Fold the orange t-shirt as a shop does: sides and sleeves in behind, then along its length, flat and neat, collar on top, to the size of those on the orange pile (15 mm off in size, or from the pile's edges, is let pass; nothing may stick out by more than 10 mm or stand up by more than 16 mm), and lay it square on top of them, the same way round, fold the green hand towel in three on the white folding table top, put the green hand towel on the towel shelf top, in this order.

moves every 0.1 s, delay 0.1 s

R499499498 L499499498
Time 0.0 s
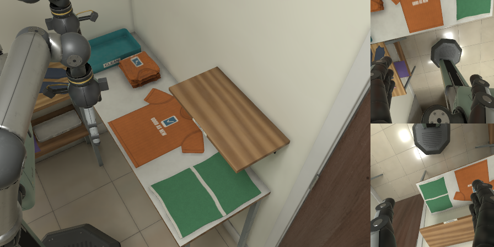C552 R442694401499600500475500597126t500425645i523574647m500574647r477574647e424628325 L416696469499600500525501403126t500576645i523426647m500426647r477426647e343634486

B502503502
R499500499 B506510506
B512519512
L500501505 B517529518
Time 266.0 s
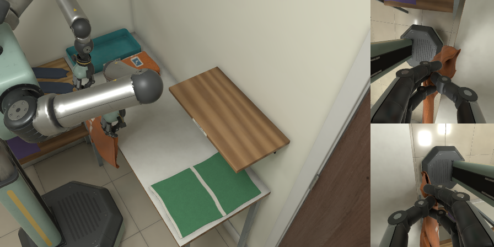C552 R432800470481598489419478445000t500496643i523495643m500512650r477495643e476688423 L393800530481598489581522555000t500506644i523506643m500490650r477503643e370688588

R523513515503498494500 L517513511504498495500
R520512513502498494500e498503513 L516512511503498495500
R519512513502498494500 L515512510503498496500e503512501
R519511513502498493500 L514512509503498497500e501516504
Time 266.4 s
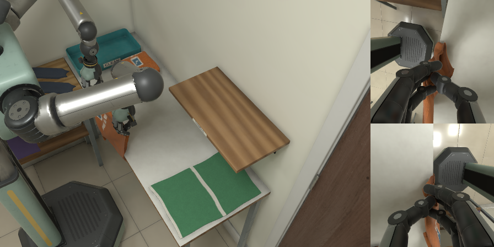C552 R443806477490599492420487442000t500496643i523495643m500512650r477495643e475690428 L401806535488599493580514558000t500506644i523506643m500490650r477503643e372692588

R519510512502498494500 L515511509502498496500e501514502
R519510511502498494500 L515510510502498496500e502509500
R517509510502498495500 L514509509503498497500
R516508511502498495500e501510504 L514508508503498497500
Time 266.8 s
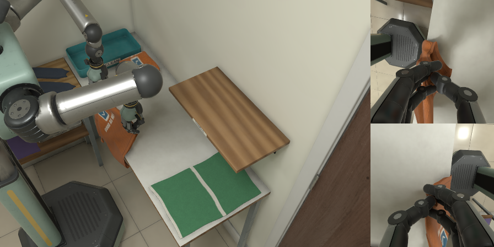C552 R451811482498600494421495439000t500496643i523495643m500512650r477495643e475692432 L407811538493600495579509561000t500506644i523506643m500490650r477503643e372697588

R516507510502499495500e502515502 L513507508502499497500
R515506509501499495500e501514504 L512506507502499497500
R515506508501499495500e500508505 L512505507502499497500e501510500
R512505508502499496500e499504506 L511505507502499498500e498514502
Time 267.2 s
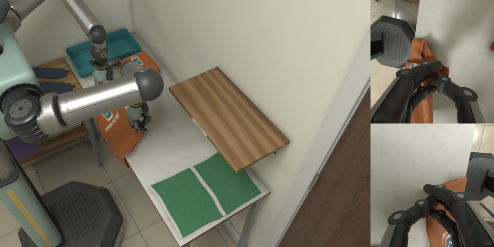C552 R459815487506600496422502437000t500496643i523495643m500512650r477495643e475697434 L414815543498600499578503563000t500506644i523506643m500490650r477503643e374699587

R510504506502499497500 L508505505501499498500e498512502
R506501503 L505502503
hold
hold
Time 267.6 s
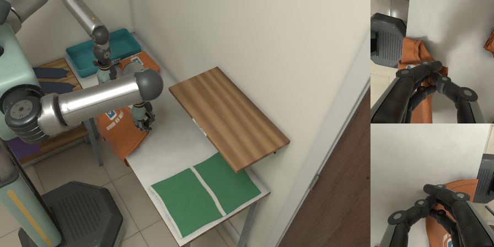C552 R463816489509600498423506437000t500497643i523495643m500512650r477495643e475698435 L417817545500600500577500563000t500506644i523506643m500490650r477503643e374704588

R499500499
hold
hold
L500499499
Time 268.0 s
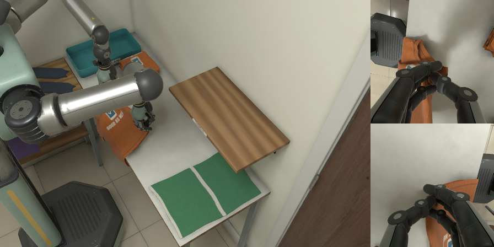C552 R463817489509600498423506437000t500497643i523495643m500512650r477495643e475698435 L417817545500600500577500563000t500506644i523506643m500490650r477503643e374704588

hold
L500499499
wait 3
R503502502500500498500 L503502501
R507504505 L506505503
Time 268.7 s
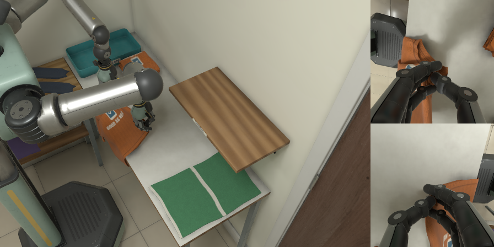C552 R463817489509600498423506437000t500497643i523495643m500512650r477495643e475698435 L418817545500600500577500563000t500506644i523506643m500490650r477503643e374704588

R510506506499499497500e499509507 L509507506500499500500
R512508507499499496500e500514505 L510508507
R513510508500499496500e499515507 L512509507
R514510509500500496500 L512510507
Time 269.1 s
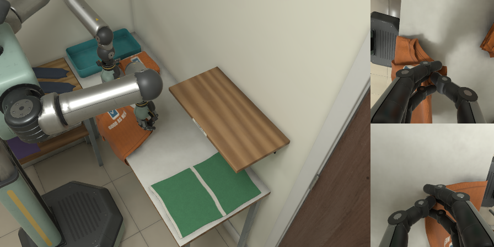C552 R467819492514599497424508436000t500497643i523495643m500512650r477495643e474702438 L422820547500600500577501564000t500506644i523506643m500490650r477503643e376705587

R515510509500500495500 L513510508501499499500
R515512509500499495500 L513511508
R516511511500499495500 L515511509500499500500
R516511510499499495500 L515512509
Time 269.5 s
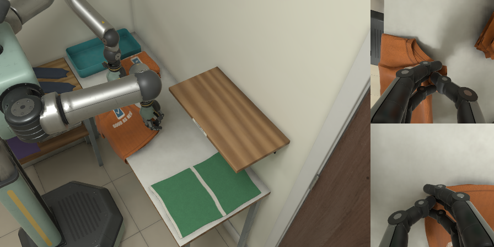C552 R474825497520598497425513435000t500497643i523495643m500512650r477495643e473706443 L428825551500600500576500565000t500506644i523506643m500490650r477503643e379708585

R515512509499499495500e496521507 L515512509
R515512509500500495500 L514511509501499499500
R515512507500500495500 L514512508
R514511508499500495500 L513512508
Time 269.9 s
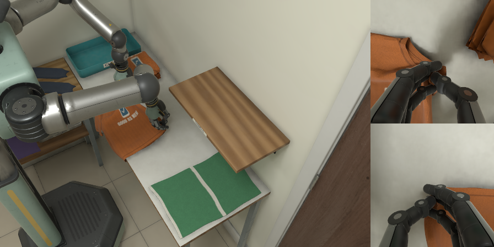C552 R481830501526596495427517434000t500497643i523495643m500512650r477495643e471713447 L435830555500600500575500566000t500506644i523506643m500490650r477503643e383712582

R512511508499500495500 L512510508
R511510508500500495500 L511509508
R509508506500500496500e494516507 L510508506
R508506504499500497500e495516504 L508507504
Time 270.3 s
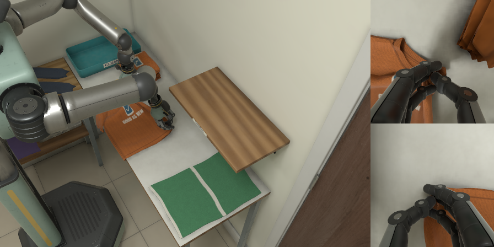C552 R486835504532594494428520434000t500497643i523495643m500512650r477495643e467718453 L440835558500600500575500566000t500506644i523506643m500490650r477503643e386716579

R504503501500500498500 L504503502
hold
L500499499
hold
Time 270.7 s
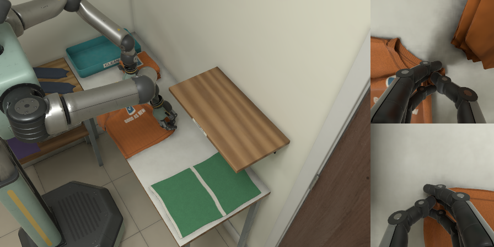C552 R489837506536593494429523434000t500497643i523495643m500512650r477495643e467722453 L443837560500600500575500566000t500506644i523506643m500490650r477503643e388717578

hold
hold
R500500499
R500500498
hold
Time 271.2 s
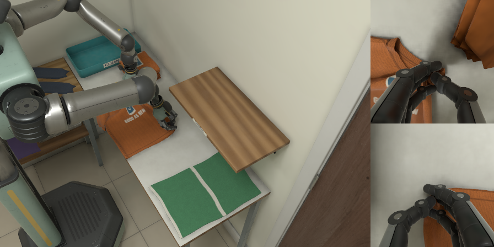C552 R489837506536593494429523434000t500497643i523495643m500512650r477495643e467722453 L443837560500600500575500566000t500506644i523506643m500490650r477503643e388718578

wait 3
Rt500508496i500501500m500483493r500501500 Lt500489494i500499500m500516493r500499500
Rt500497500i500512503m500494496r500512503 Lt500501498i500488503m500504496r500489502
Rt500479502i500523503m500512497r500523503 Lt500518501i500474504m500488498r500479503
Rt500475503i500534503m500522498r500534503 Lt500525502i500464503m500477498r500468503
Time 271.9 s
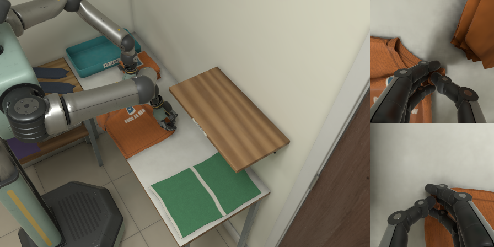C552 R489837506536593494429523434000t500495643i523501645m500512649r477501645e467722453 L443837560500600500575500566000t500507643i523500645m500489649r477497644e388718578

Rt500472502i500526501m500520498r500526501 Lt500527502m500478499r500474502
Rt500482500i500517500r500517500 Lt500517501m500486499r500483501
Rt500490500 Lt500509500m500495499r500490500
Rr500504500 Lr500493499
